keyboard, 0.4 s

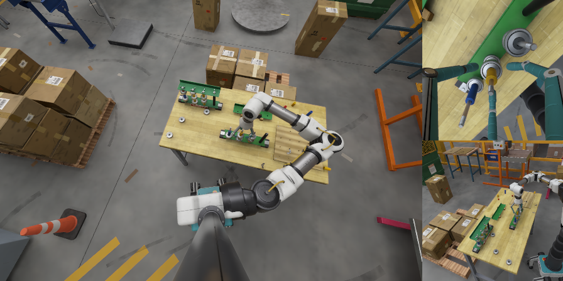R 194 918 400, 0 100 0, -9 0 -100, 61, tips 0 -37 199, 32 18 199, -32 18 199. Base. Camera 1046, 0 93 36, 100 0 0

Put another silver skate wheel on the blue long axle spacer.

> a2 r31 w2
